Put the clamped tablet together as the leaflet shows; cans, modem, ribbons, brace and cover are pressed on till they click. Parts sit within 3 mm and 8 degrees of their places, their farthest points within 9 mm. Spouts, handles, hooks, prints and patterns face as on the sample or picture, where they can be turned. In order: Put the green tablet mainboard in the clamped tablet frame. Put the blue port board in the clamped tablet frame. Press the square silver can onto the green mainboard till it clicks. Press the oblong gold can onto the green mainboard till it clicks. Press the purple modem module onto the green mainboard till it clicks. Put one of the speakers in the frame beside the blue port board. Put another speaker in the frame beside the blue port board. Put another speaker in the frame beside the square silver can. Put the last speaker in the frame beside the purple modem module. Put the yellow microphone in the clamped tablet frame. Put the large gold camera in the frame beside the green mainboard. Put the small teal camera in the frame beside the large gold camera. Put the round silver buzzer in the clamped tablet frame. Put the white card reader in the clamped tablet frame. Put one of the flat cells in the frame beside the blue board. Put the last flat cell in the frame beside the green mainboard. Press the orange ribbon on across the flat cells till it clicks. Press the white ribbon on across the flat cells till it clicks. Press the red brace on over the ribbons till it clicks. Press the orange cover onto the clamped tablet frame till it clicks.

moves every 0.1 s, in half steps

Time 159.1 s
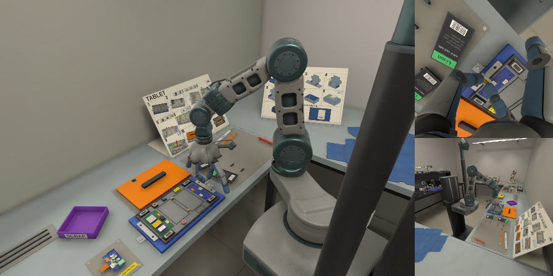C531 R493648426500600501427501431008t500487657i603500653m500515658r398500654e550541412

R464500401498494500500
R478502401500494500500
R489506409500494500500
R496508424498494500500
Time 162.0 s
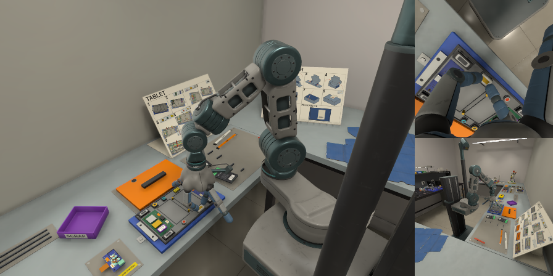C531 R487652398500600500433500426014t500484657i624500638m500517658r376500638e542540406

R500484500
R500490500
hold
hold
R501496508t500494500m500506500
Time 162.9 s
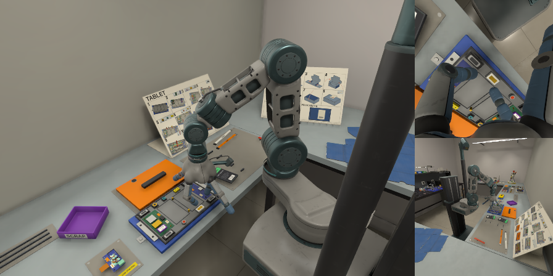C531 R489649404500600500435500424040t500470657i624500638m500529657r376500638e546540407

R524498577500494500500
R533500583502494500500
R539500584502494500500
R543500582500494500500e537504522
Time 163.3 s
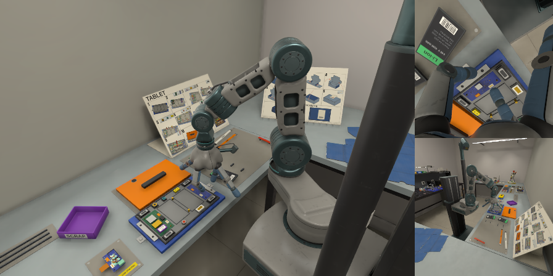C531 R495649421500600500438500421041t500470657i624500638m500530657r376500638e552540411

R545500581500496500500
R548500575500496500500
R546502566502494500500
R540504553502494500500
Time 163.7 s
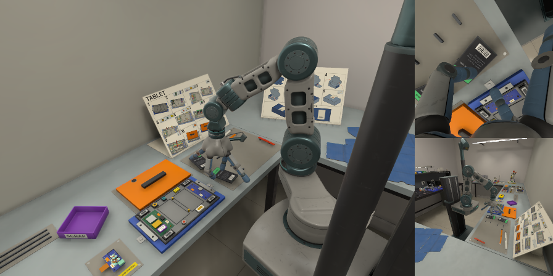C531 R505649437500600500442500419041t500470657i624500638m500530657r376500638e559541415

R534506540500494500500
R520508524
R509510510502498500500
R502508502
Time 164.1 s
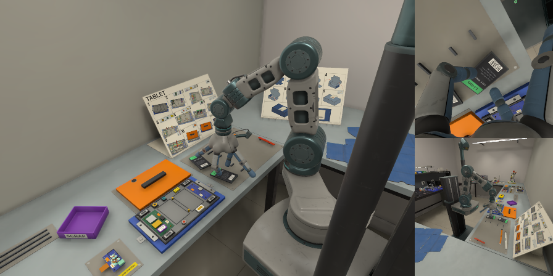C531 R510651443500600500444500417041t500470657i624500638m500530657r376500638e561541416

hold
hold
hold
R500512500
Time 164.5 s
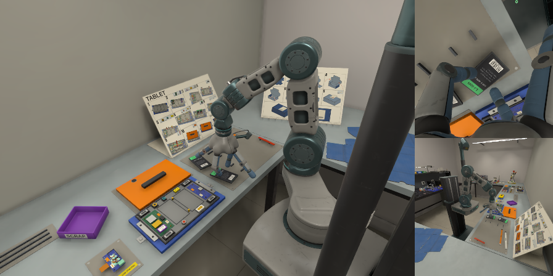C531 R510651443500600500444500417041t500470657i624500638m500530657r376500638e560541416

R500522500
R500524500
R500518500
hold
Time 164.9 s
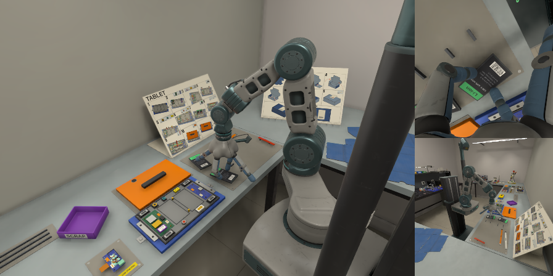C531 R510656443500600500444500417041t500470657i624500638m500530657r376500638e557542418

hold
hold
Rt500504500m500495500
hold
Rt500505500m500495500
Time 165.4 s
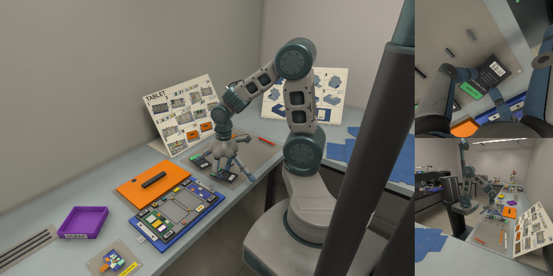C531 R510655443500600500444500417035t500472657i624500638m500527657r376500638e557542418

Rt500504500m500495500
Rt500504498i499500501m500494497r501500501
Rt500508496i496500503m500487494r504500504
Rt500512494i493500506m500481490r507500506
Ri493500506m500481491r507500506
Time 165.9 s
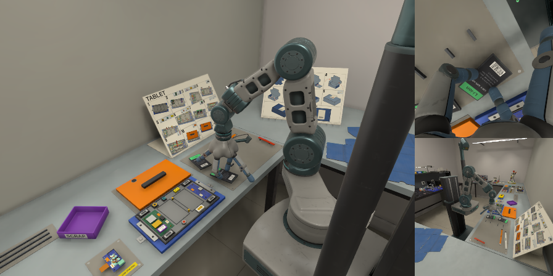C531 R510655443500600500444500417035t500473657i619500642m500527658r381500642e557542418

Ri493500505r507500505
Ri493500505r507500505
Ri493500505r507500505
Ri493500505r507500505
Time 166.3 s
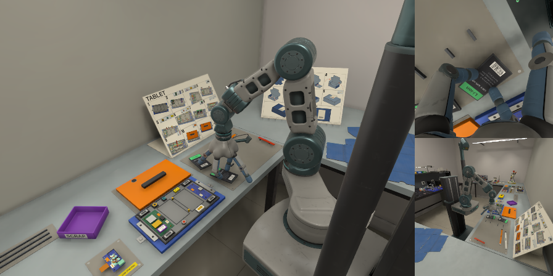C531 R510655443500600500444500417035t500473657i612500648m500527658r388500648e557542418

R500494500i493500505r507500505
R498484500i493500504r507500504
R487472492
R473466481500502500500
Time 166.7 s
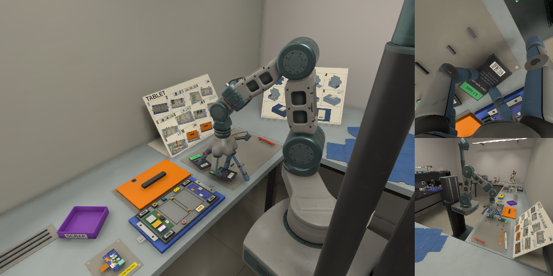C531 R508651442500600500444500417035t500473657i603500653m500527658r397500653e559541417

R451472467500504498500i496500502r504500502
R435482455500506500500
R426492443498508500500i496500502r504500502
R428496435498508500500
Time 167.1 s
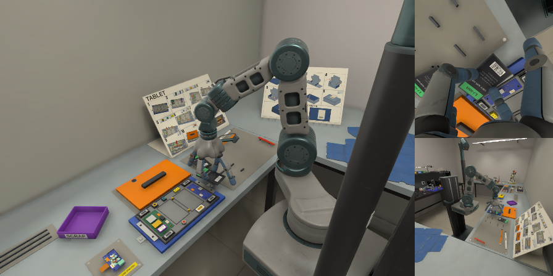C531 R495648431500600500440500420035t500473657i600500655m500527658r400500655e553541415

R428500431500506500500
R433500430500506500500i498500501r502500501
R439502431500508500500
R448504435500508502500
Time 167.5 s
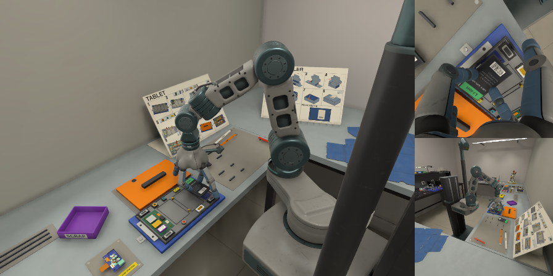C531 R481648417501600500436501424035t500473657i598500656m500527658r402500656e541542411

R461508445500506502500
R473514457500506500500
R484516477
R493514493498502502500
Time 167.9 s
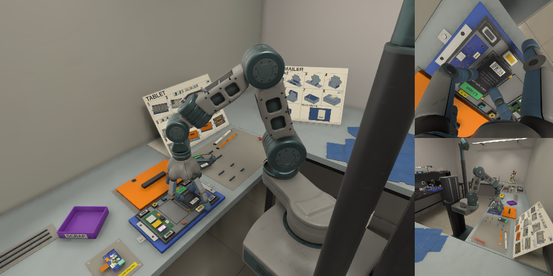C531 R476651409501600501433501426035t500473657i598500656m500527658r402500656e534543408

R502508500498502502500
hold
hold
hold
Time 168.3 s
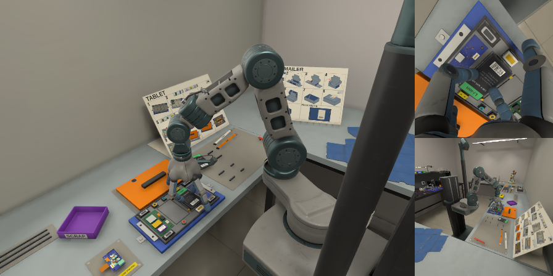C531 R476652409500600500432500426035t500473657i598500656m500527658r402500656e533543408

R500504500t500511495m500482492
R498508500t500509496m500484493
R498508500t500508497m500486494
R500506500m500487495
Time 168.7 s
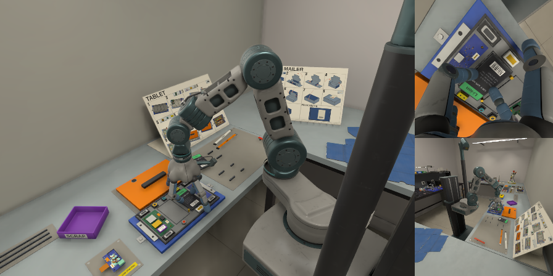C531 R476653409500600500432500426035t500473657i598500656m500527657r402500656e532543408

Rt500507497m500488495
hold
Rt500507498m500489496
hold
R500502500t500506498m500490496
Rt500504498i507500496m500493497r494500496
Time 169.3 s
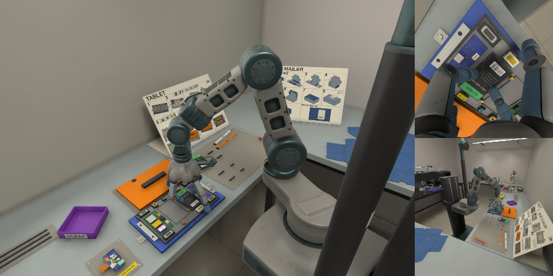C531 R476654409500600500432500426035t500473657i598500656m500527658r402500656e532544408

Rt500500499i518500489m500499499r482500489
Rt500497500i518500489m500503500r480500487
Ri514500490m500504500r485500490
Rt500496501i512500490m500505501r489500492
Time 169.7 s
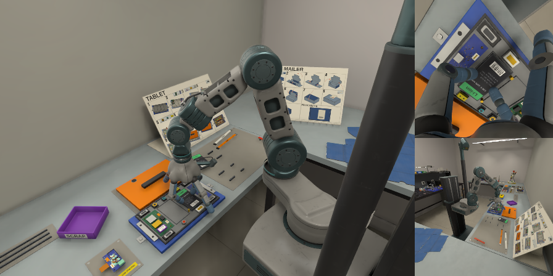C531 R476654409500600500432500426038t500471657i615500645m500528657r384500644e532544408

Rm500505501r492500494
hold
hold
R500494500m500499500
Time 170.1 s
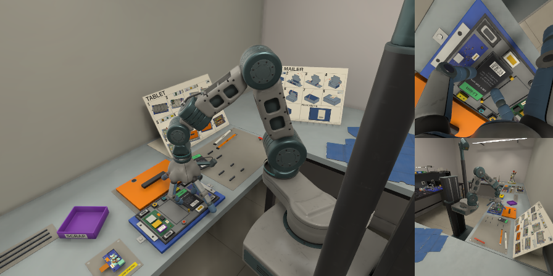C531 R476654409500600500432500426044t500469657i623500639m500532658r376500639e532544408

R500490500
R500484500
R500484500t500501500
R500488500
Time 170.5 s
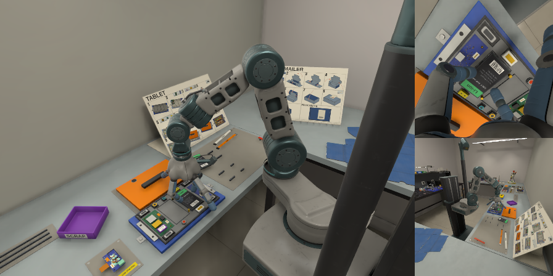C531 R476651409500600500432500426044t500468658i623500638m500531658r376500638e534543408

hold
hold
hold
R501496508500512500500t500488500m500512500
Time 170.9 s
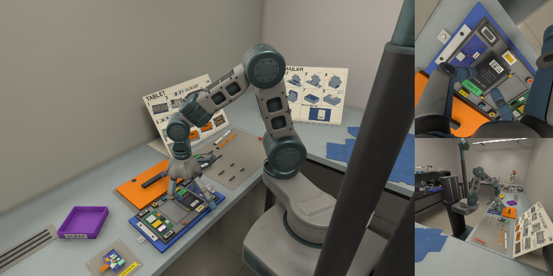C531 R476650409500600500432500427044t500469658i623500638m500531658r376500638e534543408

R503494519500526500500t500481500m500518500
R506492537500546500500m500516500
R509494554500562500500
R512496571500570500500t500498500
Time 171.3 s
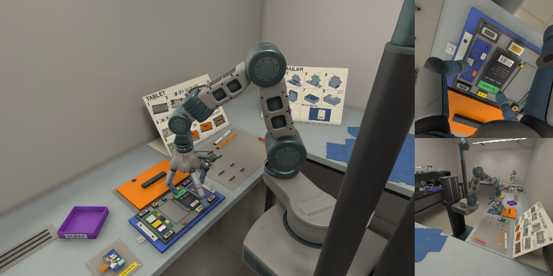C531 R477649418500600500410500456079t500450658i623500638m500549658r376500638e536543410

R514498585500572500500
R516498600500574500500
R518500610500574500500
R519500615500572500500
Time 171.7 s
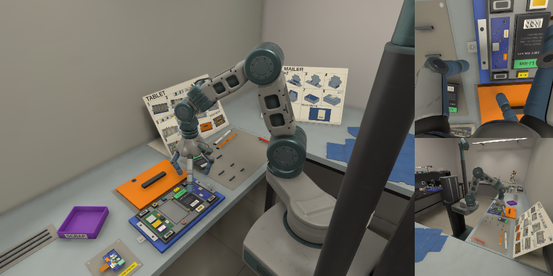C531 R481649440500600499400500509080t500450658i623500638m500549658r376500638e537544416

R520500613502570500500
R517500602502572500500e497514542
R513502589502572500500e495516540
R512504573500572500500
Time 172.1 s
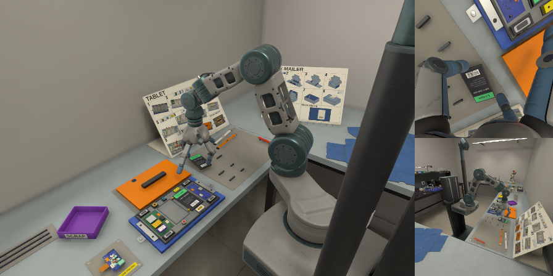C531 R484649461500600500419500558080t500450658i623500638m500549658r376500638e536546425

R509506554500568500500
R505508531502552500500
R502510514502534500500
R499508504500518500500
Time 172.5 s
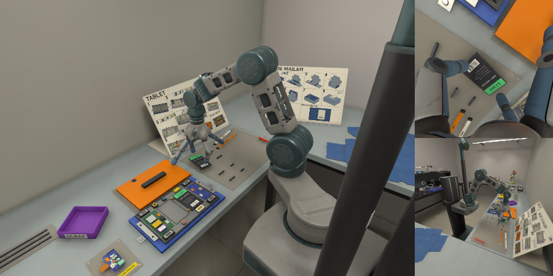C531 R485651467500600500444500583080t500450658i623500638m500549658r376500638e534548429

hold
hold
R500498500
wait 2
R500512500
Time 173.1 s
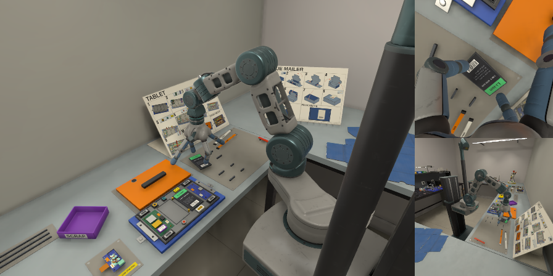C531 R485651467500600500444500583080t500450658i623500638m500549658r376500638e534548429

R500524500
R500524500
R500516500
R500508500
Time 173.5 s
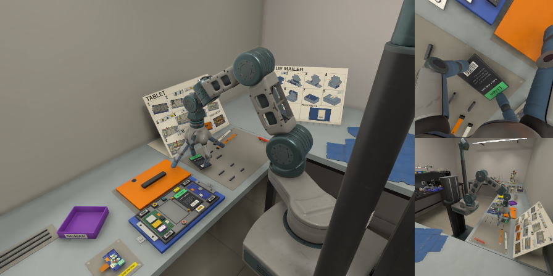C531 R485655467500600499444500583080t500450658i623500638m500549658r376500638e532549430

hold
hold
Rt500505500m500495500
hold
Rt500502500m500495500
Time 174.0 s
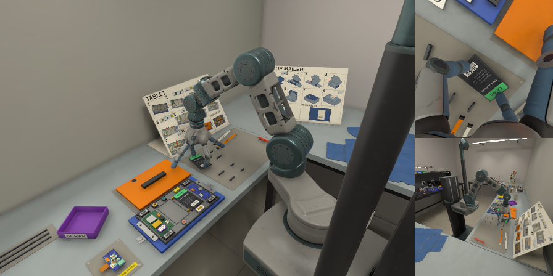C531 R485655467500600500444500583076t500452658i623500638m500547658r376500638e532549431

Rm500499500
Rt500506498i499500501m500492498r501500501
Rt500511497i497500503m500484496r504500504
Rt500515496i494500505m500479494r507500506
Ri493500505r507500506
Ri493500505r507500505
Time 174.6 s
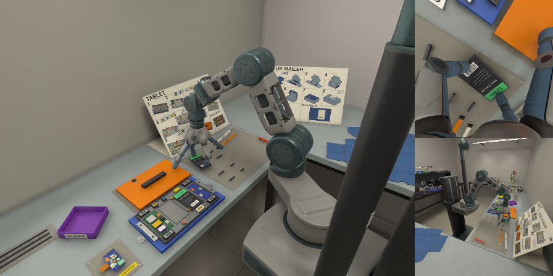C531 R485655467500600500444500583075t500452657i617500643m500547658r383500644e532549430

Ri493500505r507500505
Ri494500504r507500505
Ri494500504r507500505
Ri494500504r507500505
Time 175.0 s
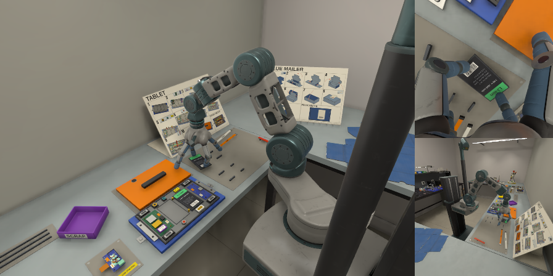C531 R485655467500600500444500583075t500452657i611500648m500547658r390500649e532549430

R500498500
R502488500i495500503
R497476491i495500503r499500499
R494468477500498500500i495500503r498500498
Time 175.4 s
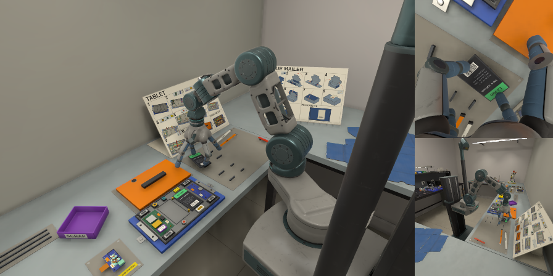C531 R485652466500600500444500583075t500453657i604500652m500547658r394500652e533548429

R486470451500496500500i495500503r499500499
R478478427500494500500i495500503r503500502
R472488410500492500500i495500503r506500503
R469494404500490498500t500514497r504500502
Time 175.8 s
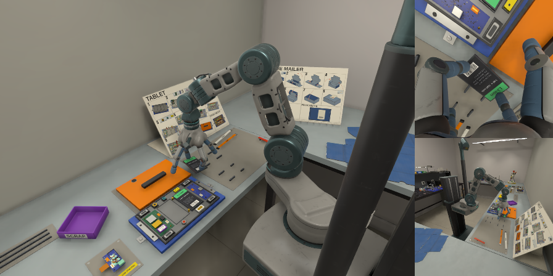C531 R480648450500600500440500580075t500453657i598500656m500547658r397500654e534545422

R470498402500492498500
R470500400500492500500r503500501
R470500400500492500500
R470498400498492500500r504500502
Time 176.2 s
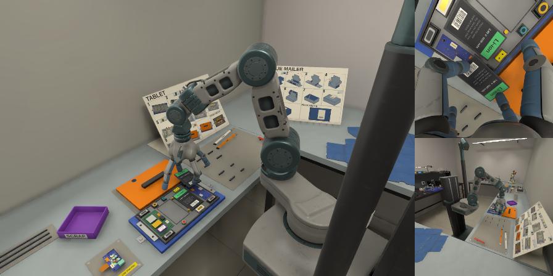C531 R474648429500600501436500577075t500453657i597500656m500547658r401500655e532543413

R470500400498492500500
R470500400498492500500
R472500402500490500500
R473502408500490500500
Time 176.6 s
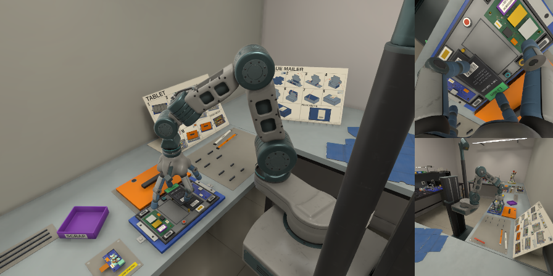C531 R467648408500600501431500572075t500453657i597500656m500547658r403500656e528543405

R476506423500492502500
R482510438498492502500
R489514460498492500500
R495516481
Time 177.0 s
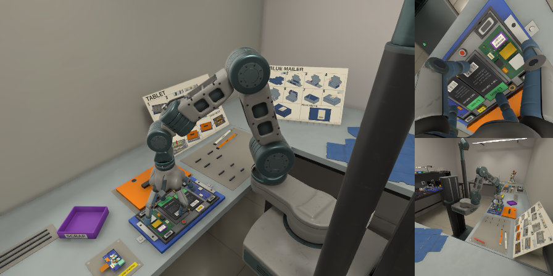C531 R464651396500600500427500568075t500453657i597500656m500547658r403500656e523543400

R499512496500498500500
R502506502
hold
hold
hold
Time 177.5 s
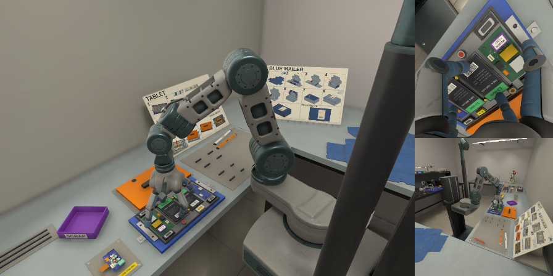C531 R464652396500600500427500568075t500453657i597500656m500547658r403500656e521543400

R500504500t500512497m500481495
R500508500t500511498m500483496
R500508500t500510498m500485496
R500506500m500486497
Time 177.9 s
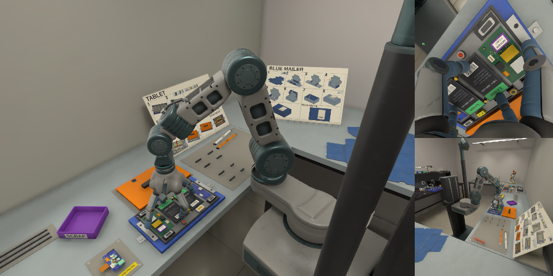C531 R464653396500600500427500568075t500452657i597500656m500547658r403500656e521544400

Rt500509498m500487497
hold
Rm500488498
Rt500508499
R500502500i501500499m500489498
Rt500505499i507500496m500492498r493500496
Rt500501500i517500490m500499500r482500489
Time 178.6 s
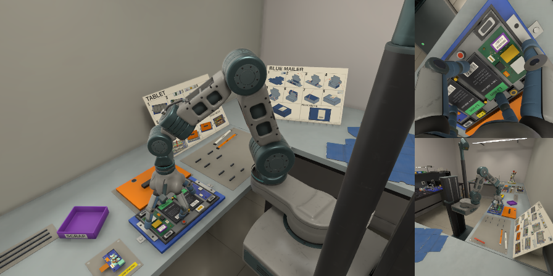C531 R464654396500600500427500568075t500452657i597500656m500547658r403500656e521544400

Rt500497500i518500489m500503500r482500489
Ri515500490m500504500r486500490
Rt500497500i512500491m500505500r488500491
Rt500497500i509500493r491500493
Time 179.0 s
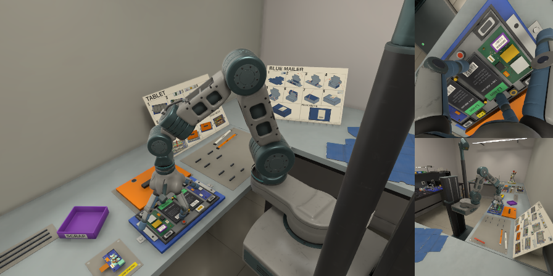C531 R464654396500600500427500568079t500450657i618500643m500549657r382500643e520544400

Rm500504500
hold
Rt500498501i501500499
Rm500500501
R500494500t500504500m500493500
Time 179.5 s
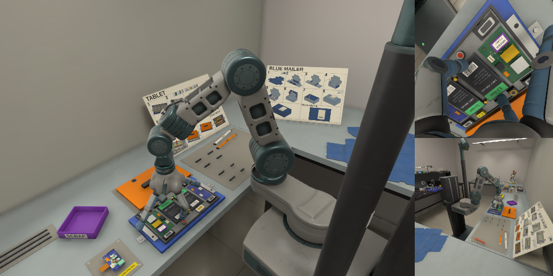C531 R464654396500600500427500568084t500449658i624500638m500552658r376500638e520544400

R500486500t500511498i497500503m500483497r504500503
R500474500t500515496i493500506m500477494r507500506
R500466500t500496500i501500499m500505500r499500499
R502468500t500490502
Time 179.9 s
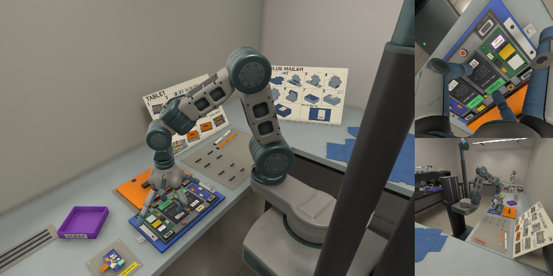C531 R464648396500600500427500568066t500455656i621500641m500541655r379500641e523543400

R500474500
Rm500506501
R500496500
hold
hold
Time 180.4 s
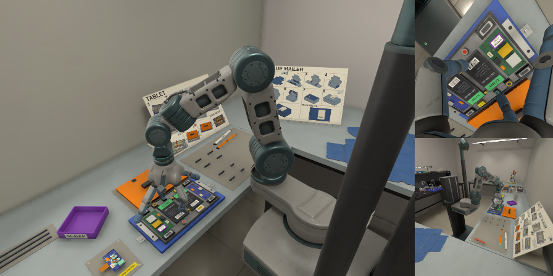C531 R464646396500600500427500568081t500449658i624500638m500550657r376500638e525542400

Rt500479500i494500505m500512501r508500507
Rt500480500i490500509r510500509
Rt500478499i490500508m500512500r511500508
Rt500478496i489500508m500512499r511500508
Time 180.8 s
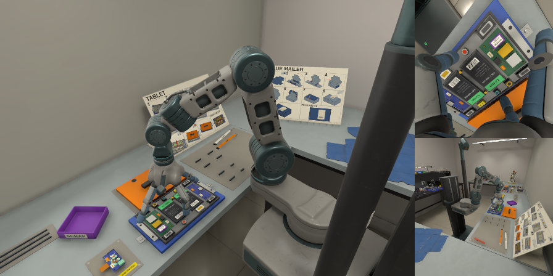C531 R464646396500600500427500568118t500425657i615500646m500562658r387500647e525542400

Rt500479495i489500508m500512499r511500507
Rt500479493i489500507m500512498r511500507
Rt500482493i488500507m500512498r512500506
Rt500486494i491500505m500512497r512500506
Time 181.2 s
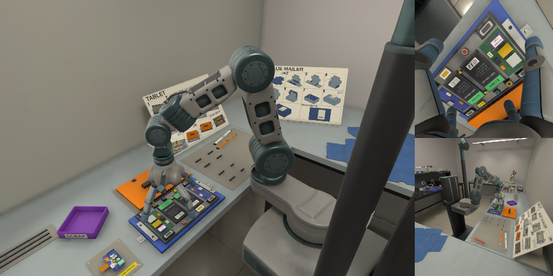C531 R464646396500600500427500568159t500398649i601500655m500577656r401500655e525542400

Rt500489496i491500504m500512497r510500504
Rt500492497i494500503m500512497r509500504
Rt500492496i495500502m500512496r507500503
Rt500492496i495500502m500512496r506500502
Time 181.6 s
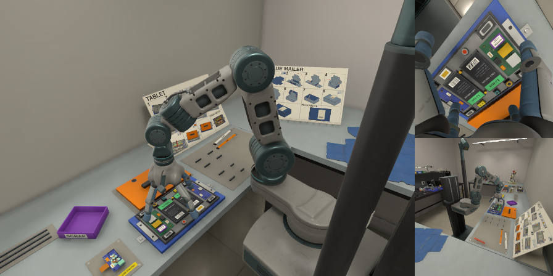C531 R464646396500600500427500568160t500387644i593500658m500591652r411500660e525542400

R502500502t500486490i492500502m500514495r508500502
R505500509500504500500i492500502m500512496r507500501
R509500520500510500500t500492494i492500502m500510497r507500501
R516500537500520500500i491500501m500508497r508500500
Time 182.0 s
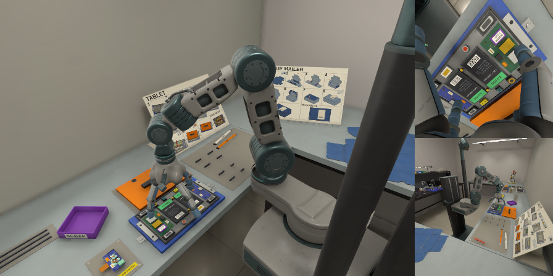C531 R465646399500600500430500572160t500376637i584500661m500605647r420500662e526542401

R524500553500528500500i491500501m500508497r508500500e524500526
R533500570500532500500i491500501m500508496r509500500
R541502584500532500500i491500500m500508496r510500500
R543502592500532500500i491500500m500508496r510500499
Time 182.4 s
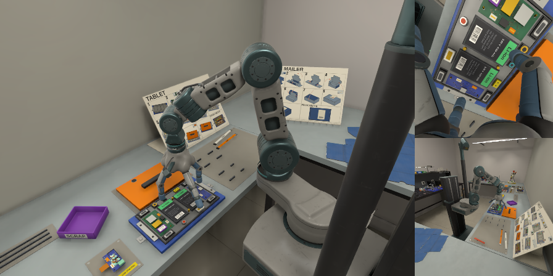C531 R473646415500600500448500586160t500373635i572500662m500614644r431500662e532542407

R547502597500532500500i491500499m500508495r509500499
R548502599500532500500i491500499m500508495r509500498
R547502597500532500500i491500499m500507494r509500498
R547502597500532500500i491500498m500506495r509500498
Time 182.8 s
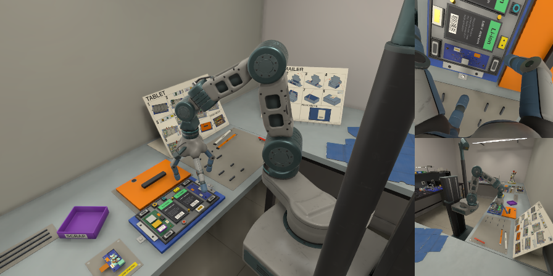C531 R482646435500600499470500595160t500373635i561500661m500623639r443500659e538542413

R546502599500532500500i492500498m500503497r507500498
R546502599502532500500i492500497
R547502597502530498500i494500498
R547502597502530498500
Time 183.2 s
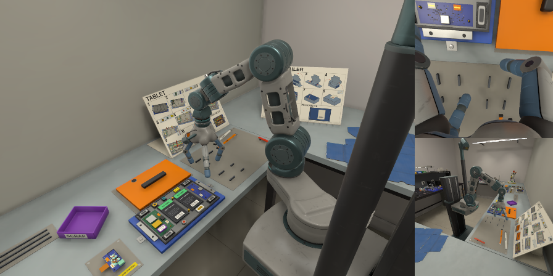C531 R492647456500600500492500600160t500373635i552500658m500623638r448500658e542543420

R546502599500532500500
R546502599500532500500
R546502599502532500500
R545504597502532500500
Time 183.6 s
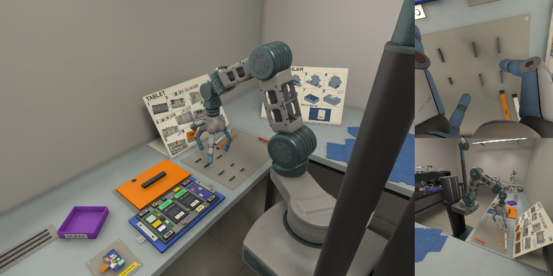C531 R502647477500600500516500599160t500373635i552500658m500623638r448500658e543545429

R547504597502532500500
R547504597500532500500
R547504597500532500500
R543508592502532500500
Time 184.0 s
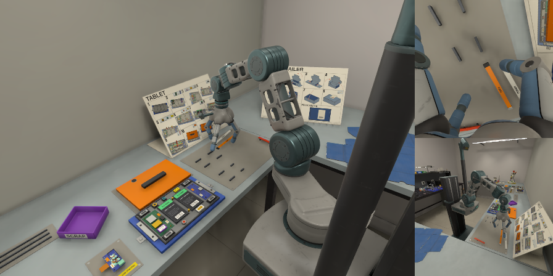C531 R512648498500600499539501592160t500373635i552500658m500623638r448500658e545550441

R537516581502532498500
R528524562502532498500
R519530544502530500500
R511528522502522500500
